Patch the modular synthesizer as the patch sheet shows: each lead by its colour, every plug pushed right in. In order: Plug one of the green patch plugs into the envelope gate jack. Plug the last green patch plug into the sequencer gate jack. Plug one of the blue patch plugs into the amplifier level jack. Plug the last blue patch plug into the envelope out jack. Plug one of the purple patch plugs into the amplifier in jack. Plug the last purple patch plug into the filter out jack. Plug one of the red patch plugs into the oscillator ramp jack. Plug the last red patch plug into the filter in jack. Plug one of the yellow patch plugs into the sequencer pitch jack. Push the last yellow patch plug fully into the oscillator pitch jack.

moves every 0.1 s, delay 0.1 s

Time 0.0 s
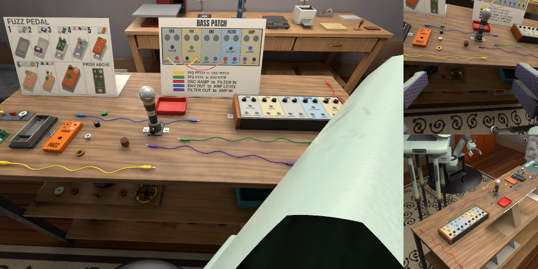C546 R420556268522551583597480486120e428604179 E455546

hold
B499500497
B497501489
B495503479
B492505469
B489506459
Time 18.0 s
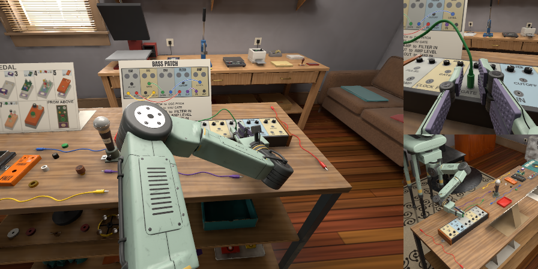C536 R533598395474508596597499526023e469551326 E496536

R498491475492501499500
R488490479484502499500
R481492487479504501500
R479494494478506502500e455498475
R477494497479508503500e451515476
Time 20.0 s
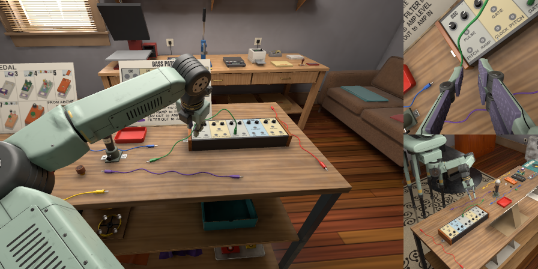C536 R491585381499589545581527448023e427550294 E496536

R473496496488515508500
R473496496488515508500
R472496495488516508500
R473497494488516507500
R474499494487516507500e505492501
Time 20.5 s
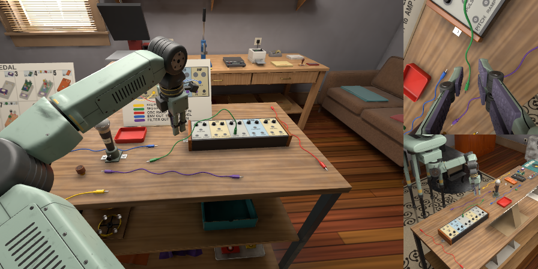C536 R476583379497597524558522421023e427549294 E496536

R474500494487517506500
R474501492487517505500
R475506491488517504500
R482515493491513502500
R489522495494508500500
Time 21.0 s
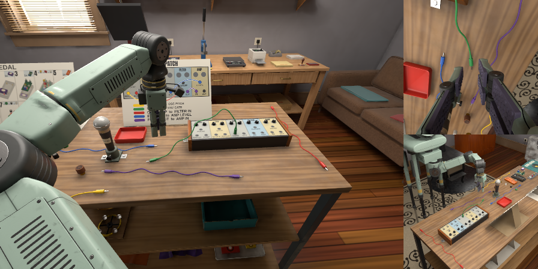C536 R462583375492600503528505404023e429547295 E496536

R494521497
R498517499
R500509500
R500503500
R500500500
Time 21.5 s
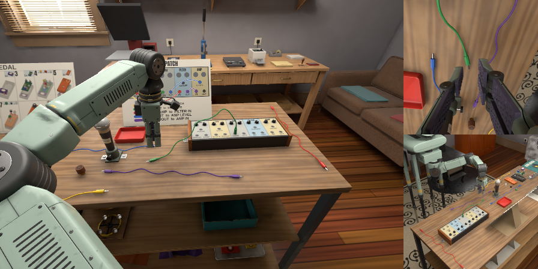C536 R458592373492600498521500402023e427552295 E496536

hold
R500502501500499500500
R499511503500494500500
R498522505500489500500
R498533507500487500500
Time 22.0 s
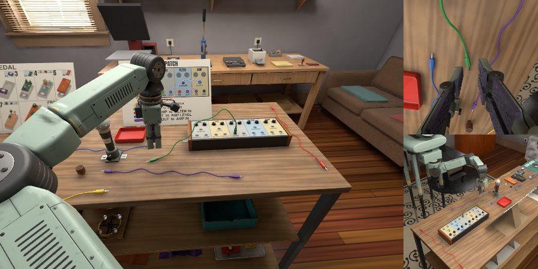C536 R458596374492600498527500404023e427553295 E496536

R498540507500488500500
R499533503500493500500
R499522501
R499512500
R500509500501500500496
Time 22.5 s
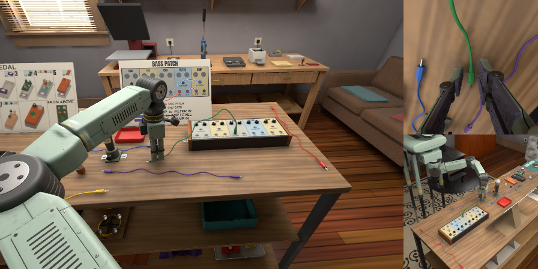C536 R457612376492600496540500408023e425560297 E496536

R500506500
R500503500500500500477
hold
hold
hold
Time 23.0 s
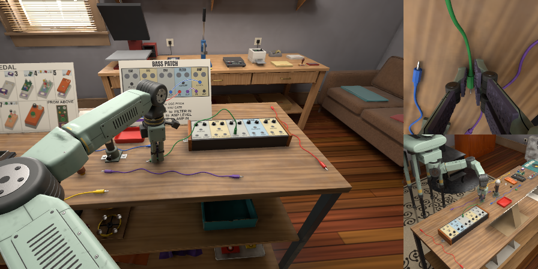C536 R457614376492600497540500408011e425562297 E496536

hold
hold
hold
hold
R500487500
R502473500501499500500
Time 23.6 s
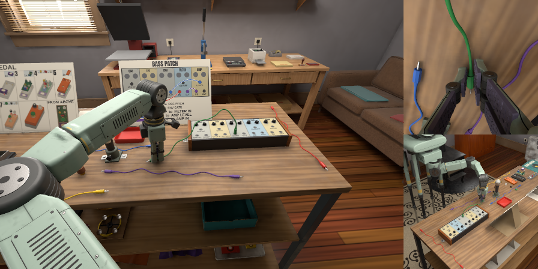C536 R457614376492600496540500408010e425562297 E496536

R510465504507496499500
R518467509514493496500
R522471512519492493500
R523477511521492490500
R524480511521493488500
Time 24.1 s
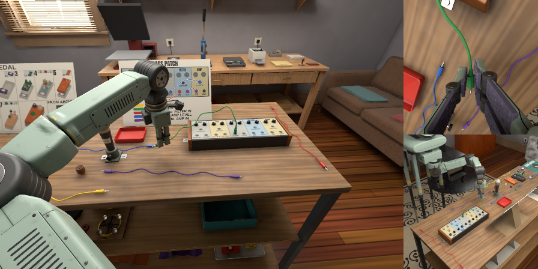C536 R465597380499598519550517415010e424556293 E496536

R524482510520493487500
R524483510520493486500
R525483510520492485500
R525484510519492484500e490523489
R525485509518492484500e492524492
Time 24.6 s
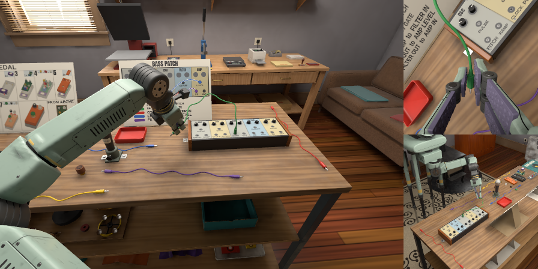C536 R479587386516582554568531433010e417562284 E496536

R525486509517492484500e494524495
R525487509516493484500
R526489509515493483500
R525491509514494483500
R526492509514495482500
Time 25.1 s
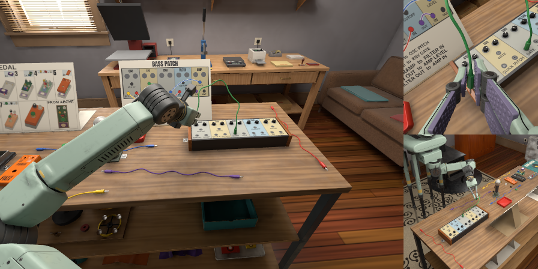C536 R493580391528555579585524453010e415575282 E496536

R525494510514496482500
R525497511514498482500
R526502512514500483500
R528510515514502485500
R527519519512504488500
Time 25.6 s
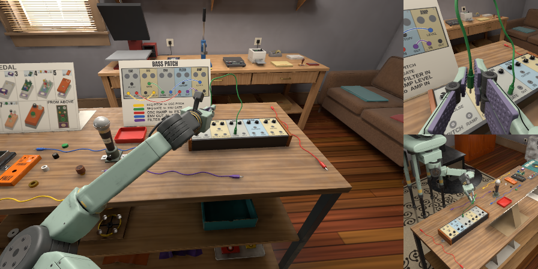C536 R507578397538522590592505460010e420599288 E496536

R522526519508504493500
R515528516504502497500e516529503
R507523509
R502518503
R500510500500500500500
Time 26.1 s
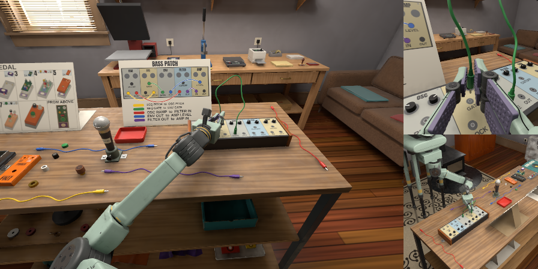C536 R516591404543509590590500457010e430620291 E496536

hold
hold
R499500501
hold
R500500500
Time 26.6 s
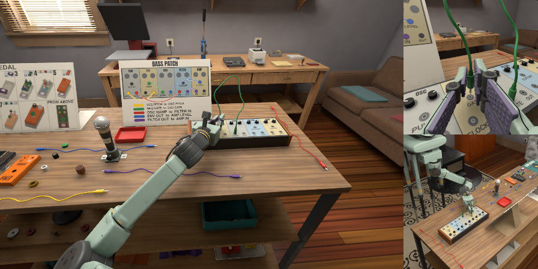C536 R516592405543509590590500457010e431622290 E496536

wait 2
R500502500
R500504500
R500505500
R500504500
R500505500
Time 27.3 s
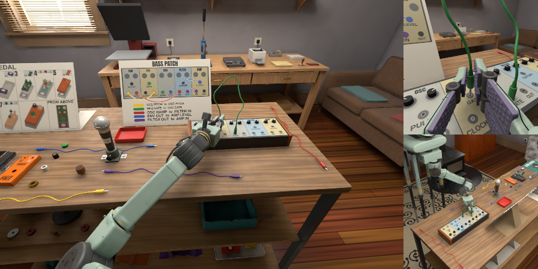C536 R516594404543509590590500456010e431623289 E496536

R500507500
hold
R500503500
hold
hold
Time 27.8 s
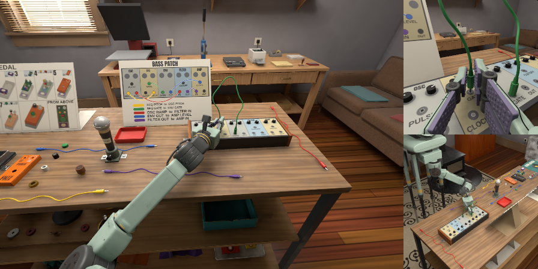C536 R516596404543508590590500457010e432625289 E496536

hold
R500506500
R500510501
R500512501
R500511501
R500512501
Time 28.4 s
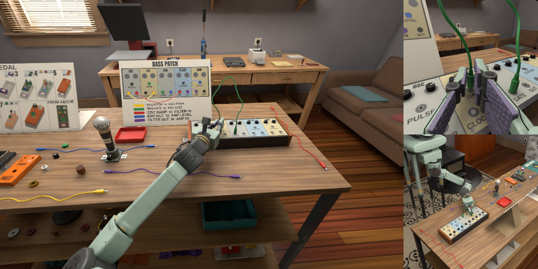C536 R516597405543507590590500456010e433627288 E496536

R500512501
hold
R500507501
R500504501
R500501501e495491503
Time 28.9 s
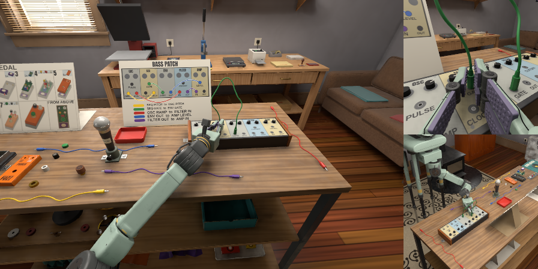C535 R516598405543507590590500456010e433628287 E496536

R500500501
R500499501
hold
R500499500
hold
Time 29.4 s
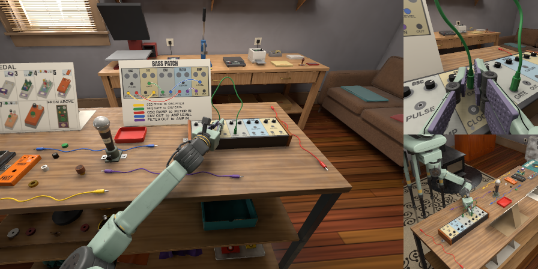C536 R516598405543509590590500456010e432625288 E496536

hold
hold
R500499500501500500513
R499499498
R495497488500500500500
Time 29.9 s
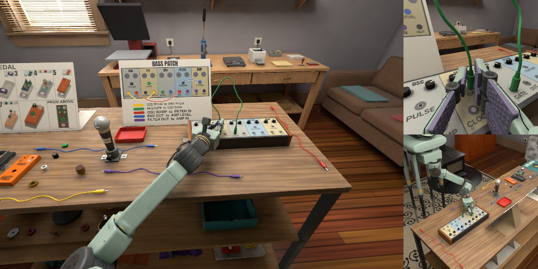C536 R516598404543508590590500456013e432625288 E496536

R489494478499501500500
R482490474495502501500
R477489475491503502500e466456479
R475491482486503501500
R474492489482501500500
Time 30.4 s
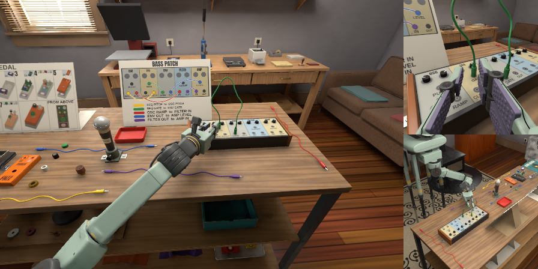C536 R507594393546517587589497454023e422617279 E496536

R473493494480496500500
R472493496478492499500
R470494498478489497500e493454501
R470495500478486497500e497460505
R471497501479484497500e500465507
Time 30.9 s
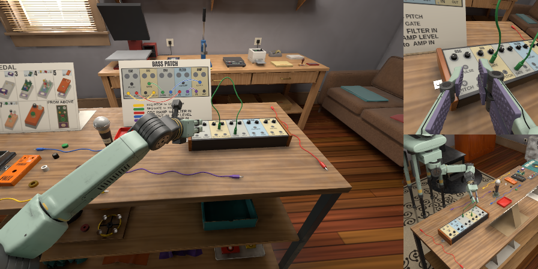C536 R491590390536549580593479471023e413589276 E496536

R471497501480483497500
R471497502481481497500
R473498502482481497500
R473499503481480496500
R474501503481479496500
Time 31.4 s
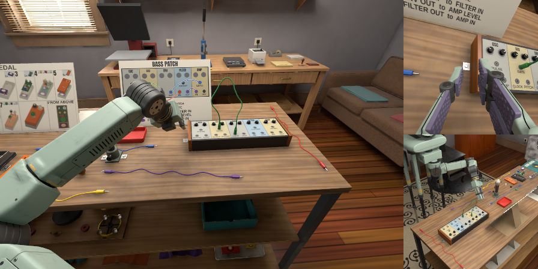C536 R475589391515575565594469513023e414572281 E496536

R476502503483479497500
R475502503483479497500
R476502503483479496500
R478503503484479496500
R479504503484479495500
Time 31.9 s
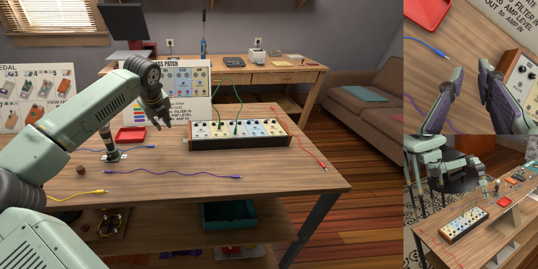C536 R462590393501592540577474558023e421560290 E496536

R479504503485478495500
R481505503486479495500
R482506502486478494500
R483507502488477494500
R484508503490476494500
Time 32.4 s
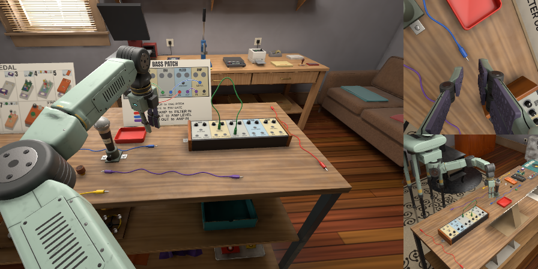C536 R451592394501599512543488589023e430556301 E496536

R485508503491475494500
R486510503493475495500
R489513503496480497500
R492516502498486498500
R496517501499493499500
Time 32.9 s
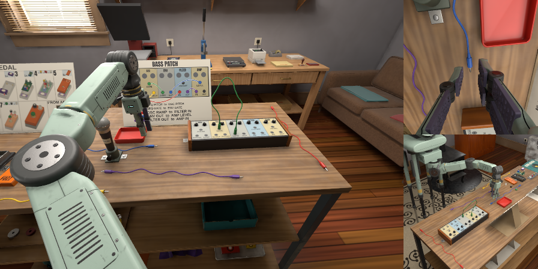C536 R444598396508600501502499600023e435558307 E496536

R499516500
R500509500
R500503500
hold
hold
R500510498500499500500
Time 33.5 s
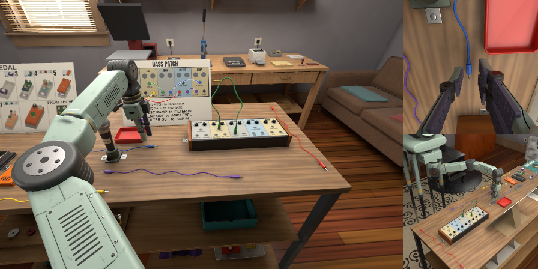C536 R443604396508600501498499600023e434561307 E496536

R501519496499498500500
R501522498
R500518500500499500500
R500513500
R500509499500500500496
